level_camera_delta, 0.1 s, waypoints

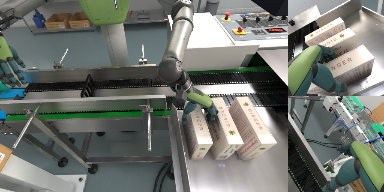R -498 346 448, 0 100 0, 45 0 -89, 96, tips 15 -12 123, 21 106 124, 4 106 125, -13 107 122, -28 104 102. L 164 470 283, 0 97 -26, -100 1 2, 75, tips 15 -2 125, 21 -91 125, 4 -91 126, -13 -92 122, -27 -89 109. Camera 598, -5 75 66, 100 6 0

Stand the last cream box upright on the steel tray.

R500500500 L500489500500500500499t500500500i500500500m500500500r500500500l499496498
